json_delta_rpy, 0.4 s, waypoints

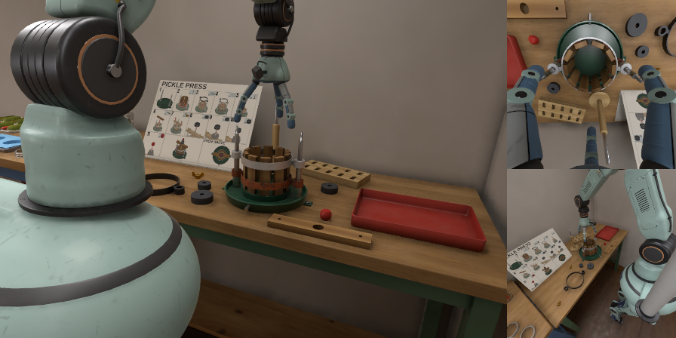R 475 -65 212, 0 1 -100, 48 88 1, 142, tips 0 -82 146, 71 41 146, -71 41 147. Base. Camera -321 -384 366, 86 39 -32, 42 -91 2

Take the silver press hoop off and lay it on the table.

{"arm": {"position": {"x": -15.3, "y": -4.4, "z": -36.8}, "rotation": {"roll": 0.0, "pitch": 0.1, "yaw": 0.0}, "thumb": {"thumb_x": 0.0, "thumb_y": 0.8, "thumb_z": 0.8}, "index": {"index_x": -0.6, "index_y": -0.4, "index_z": -0.1}, "middle": {"middle_x": 0.5, "middle_y": -0.7, "middle_z": -0.3}}, "base": {"forward": 0.1, "left": -0.1, "turn_left": 0.0}}
